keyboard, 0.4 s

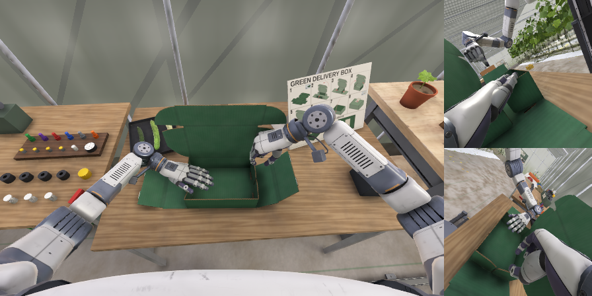R 126 521 340, -8 100 1, -100 -8 0, 13, tips 15 27 124, 15 66 125, 7 43 74, -10 41 66, -22 40 59. L -123 677 315, 43 86 -27, -85 49 21, 30, tips 55 -104 75, 27 -144 97, 4 -154 102, -17 -145 97, -40 -123 85. Base. Head 0 53. Camera 1492, 0 79 61, 100 0 0

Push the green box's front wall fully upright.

R> z3 thumb 0 -2 1 index 0 4 1 middle -1 0 3 L> z4 thumb -1 -1 -1
